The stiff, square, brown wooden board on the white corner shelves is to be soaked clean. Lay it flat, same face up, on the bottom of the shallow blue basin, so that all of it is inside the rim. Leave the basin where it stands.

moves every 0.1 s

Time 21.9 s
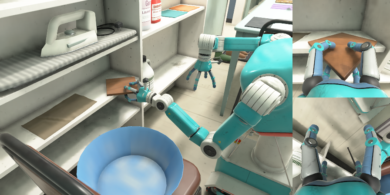C533 R570640498499600500444500417126t500427623i572500623m500572623r428500623e603610558 L478647493417500556539429558045t500530623i528500623m500471623r472500623e575676423

Lt500490497i485500495m500515495r516500495e498499501
Lt500498500i498500500m500502500r501500500
Lt500492497i489500496m500510496r511500496
Lt500503501i506500502m500494502r494500502
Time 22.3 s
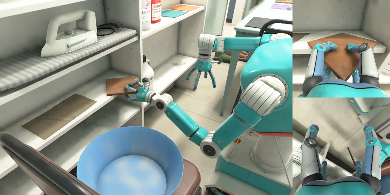C533 R570640498499600500444500417126t500427623i572500623m500572623r428500623e603610558 L478647493417500556539429558030t500523621i521500621m500480620r480500621e574676423

Lt500503501i506500502m500495502
Li508500503
L501499500i503500501
hold
Li499500499
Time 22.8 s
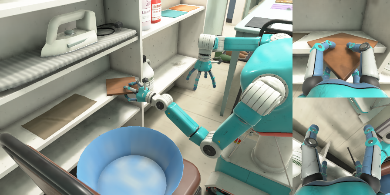C533 R570640498499600500444500417126t500427623i572500623m500572623r428500623e603610558 L478647493417500556539429558040t500527623i527500623m500474623r474500623e574676423

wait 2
Lt500496500i496500500m500504500r504500500
hold
Lt500496500i496500500m500505500r505500500
L500499499t500500501i496500500m500505500r505500500
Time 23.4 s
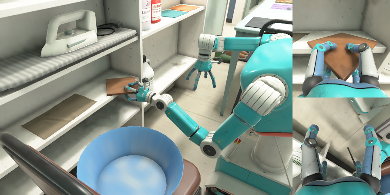C533 R570640498499600500444500417126t500427623i572500623m500572623r428500623e603610558 L478647493417500556539429558033t500524623i524500623m500477623r477500623e574676423

Lt500501500i495500500m500505500r505500500
Li500500501m500505500r505500500
Li501500500m500505500r505500500
Lm500505500r505500500
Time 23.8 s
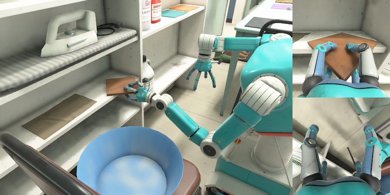C533 R570640498499600500444500417126t500427623i572500623m500572623r428500623e603610558 L478647493417500556539429558029t500525623i523500624m500483623r483500623e574676423

Lm500505500r505500500
Lm500505500r505500500
Lm500505500r505500500
Lm500505500r505500500
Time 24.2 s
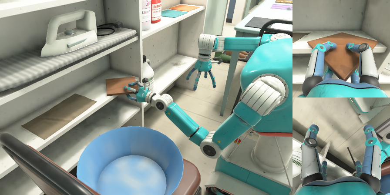C533 R570640498499600500444500417126t500427623i572500623m500572623r428500623e603610558 L478647493417500556539429558023t500525623i524500624m500488623r488500623e574676423

Lm500506500r506500500
Lm500506500r506500500
L501498500i498500499m500503499r503500499
Lt500487495i481500491m500517488r517500488
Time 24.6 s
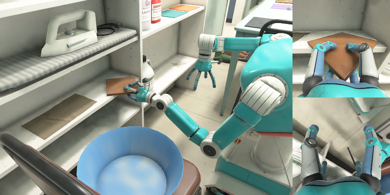C533 R570640498499600500444500417126t500427623i572500623m500572623r428500623e603610558 L478648493417500556539429558020t500525623i524500624m500492625r492500625e574676423

Lt500475487i465500478m500532471r532500471
Lt500473484i462500474m500535467r535500467
Lt500478487i468500479m500531472r531500472
Lt500479488
hold
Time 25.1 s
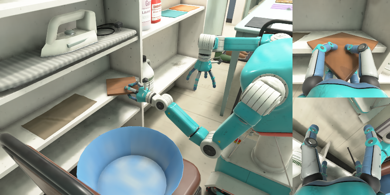C533 R570640498499600500444500417126t500427623i572500623m500572623r428500623e603610558 L478647493417500556539429559014t500521622i521500622m500494623r494500623e574676423

hold
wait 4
R500497499 L501495500
R501491499e502494498 L501489500500500501500e500493500
R501483499e504485498 L500480499t500478487i466500478m500533470r533500470e500484500
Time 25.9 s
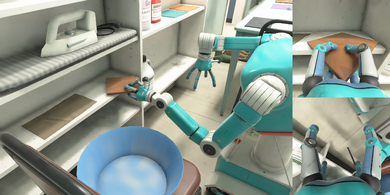C533 R570637498499600500444499417126t500427623i572500623m500572623r428500623e603609558 L478645493417500556539429559014t500521622i521500622m500494623r494500623e574675423

R501477499501500501500e506478497 L501473499501500502500t500475484i463500473m500535464r535500464e500477500
R501474500e506476496 L501471499t500472481i460500468m500538459r538500459e500475500
R501472500e506475497 L501470500t500471480i459500466m500539456r539500456e500474501
R501475499e506476497 L500474500m500538457e501475500
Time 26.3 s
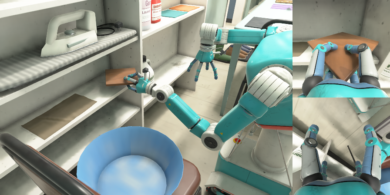C533 R570627498498600501444500417126t500427623i572500623m500572623r428500623e605598557 L478634493417499556540429558014t500520621i521500622m500494623r494500623e574665424

R501478499e506478497 L500478499e502476499
R500479500e507479498 L501479499e502476499
R500477500e506478498 L501477499e502476499
R501479500e506479498 L500478500e501476499
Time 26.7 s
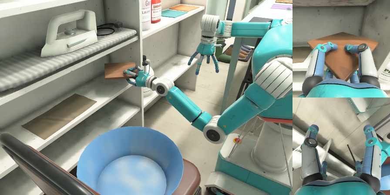C533 R570617498499600501444500417126t500427623i572500623m500572623r428500623e608588555 L478624493417499556540429558013t500520621i521500622m500494623r494500623e575654423

R501479500e506480498 L500479500e501476499
R500480499e506480497 L501480499e502476499
R500480499e506480497 L501480499e502476499
R501482500499500500500e506482498 L500482500e502476499
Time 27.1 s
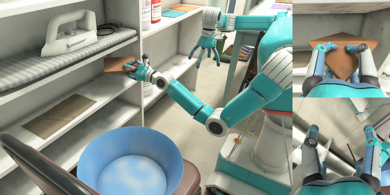C533 R570609498498600501444500417126t500427623i572500623m500572623r428500623e610579554 L478616493417499556540429558013t500520621i521500622m500494623r494500623e576644423

R501487500e506486498 L500488500500500499500e503479498
Re503495498 L501496500e503489498
R500499499500499499500 Le501497499
hold
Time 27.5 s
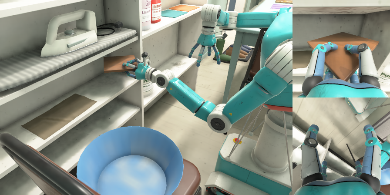C533 R570608498500600500445500416126t500427623i572500623m500572623r428500623e612576553 L478616493417501556539429559013t500520621i521500622m500494623r494500623e576638422

R501497500
hold
L502497498
L511497488
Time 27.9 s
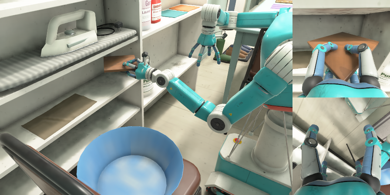C533 R570607498500600500445500416126t500427623i572500623m500572623r428500623e612576553 L478615492417500556539429558013t500520621i521500622m500494623r494500623e576638422

L522496475t500472481i459499466m500539456r539499456
L530496466499501500500i459499466r539499456
L533496461498501498500i459499466r539499456
L529495456497500496500i459499466r539499456
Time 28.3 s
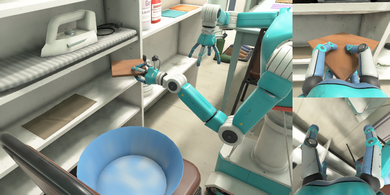C533 R570607498500600500445500416126t500427623i572500623m500572623r428500623e612576553 L491614477417504556538429560013t500520621i521500622m500494623r494500623e585644411

L521494452497500495500i459499466r539499456
L509494448496500494500i459498466r539499456e498501454
L500494447495500493500i459498466r539499456e489496451
L492493447495500493500i459498466r539499456e484491452
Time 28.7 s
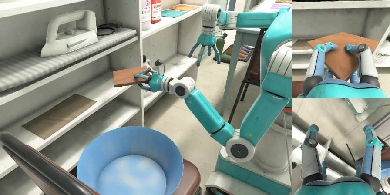C533 R570607498500600500445500416126t500427623i572500623m500572623r428500623e612576553 L493613455418515556531430565013t500520621i521500622m500494623r494500623e586645392

L489493447496500493500i459498466r539499456e484487454
L488493447496499493500i459498466r539499456e487484454
L490494446496499493500i459498466r539499456
L492494446495500494500i459498466r539499456
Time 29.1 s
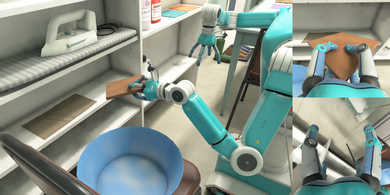C533 R570607498500600500445500416126t500427623i572500623m500572623r428500623e612576553 L489612432420528554523432569013t500520621i521500622m500494623r494500623e580638372

L494495446495500494500i459498466r539498456
L497495446496499493500i459498466r539498456
L499495447496499493500i459498466r539498456
L501496447495500494500i459498466r539498456
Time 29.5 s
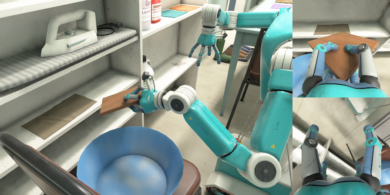C533 R570607498500600500445500416126t500427623i572500623m500572623r428500623e612576553 L487611409424540551516435574013t500520621i521500622m500494623r494500623e581629355

L503497446495500494500i459498466r539498456
L505497446496499493500i459498466r539498456
L505497447496499493500t500472482i459498466r539498456
L505498447495500493500i459498466r539498456
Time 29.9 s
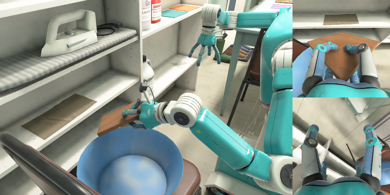C533 R570607498500600500445500416126t500427623i572500623m500572623r428500623e612576553 L489611389428549548510438578013t500520621i521500622m500494623r494500623e586620342

L506499447495500494500i459498466r539498456
L505502454496500494500i459498466r539498456
L504505463497500495500i459498466r539498455
L503504478i459498466m500539455r539498455
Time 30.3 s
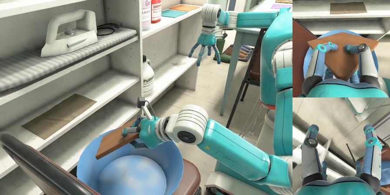C533 R570607498500600500445500416126t500427623i572500623m500572623r428500623e612576553 L491613368433559545505443582013t500520621i521500622m500494623r494500623e590613336

L502501491i459498466r539498455
L501499499500499500500i459497466r539498455
L500498500i459497466r539498455
Lt500473482i459497466r539498455
L500499500i459497466r539498455
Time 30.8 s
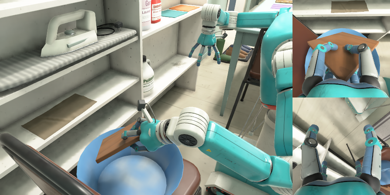C533 R570607498500600500445500416126t500427623i572500623m500572623r428500623e612576553 L491614367433560544504443582013t500520621i521500622m500494623r494500623e591613335

L501509499i459497466r539498455
L502520498i459497466r539498455e509507502
L502527497i459497466r539498455e511509504
L502530497500500500500i459497466r539498455e510512507
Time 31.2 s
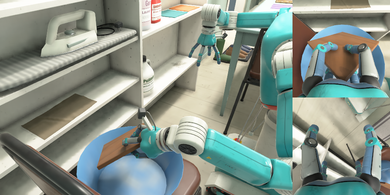C533 R570607498500600500445500416126t500427623i572500623m500572623r428500623e612576553 L491620366433560544504443582013t500520621i521500622m500494623r494500623e594616336

L502531498i459497466r539498455
L502531498i459497466r539498455
L502529498i459497466r539498455
L502527498t500477487i465498475m500535466r535498466
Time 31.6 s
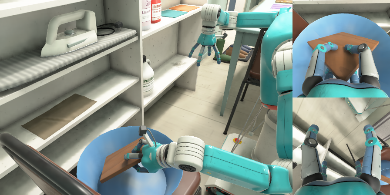C533 R570607498500600500445500416126t500427623i572500623m500572623r428500623e612576553 L492636366433560545504443582013t500520621i521500622m500494623r494500623e597621340

L501522499t500491496i484499493m500516490r516499490
L501517499t500501500i501500500m500499500r499500500
L499509500499500499500t500502500i502500500m500498500r498500500
L498503501498500498500t500499500i499500500m500501500r501500500
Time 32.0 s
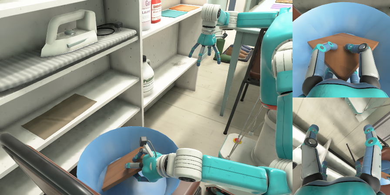C533 R570607498500600500445500416126t500427623i572500623m500572623r428500623e612576553 L492644365434560544504443582018t500523622i523500623m500491623r491500623e598624342

L502504499497500496500t500500499i500500499m500500499r500500499
L508509495496500494500t500502500i502500500m500499499r499500499
L510512493495500492500t500514500i513500500m500480498r481500498
L510513493494500490500t500509501i507500501m500481499
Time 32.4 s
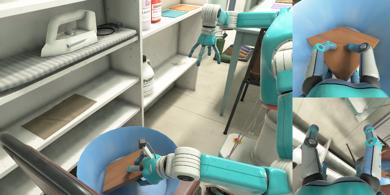C533 R570607498499600500445500416126t500427623i572500623m500572623r428500623e612576553 L494648364439568541499448586028t500527622i526500623m500486623r486500623e598622340

L508514495493500489500t500511500i511500500m500474497r474500497
L507514496492500489500t500506501i506500500m500487500r479500497
L506513495492500489500t500513500i513500500m500485500r475500496
L506513496492500488500t500508500i508500500m500489501r481500497
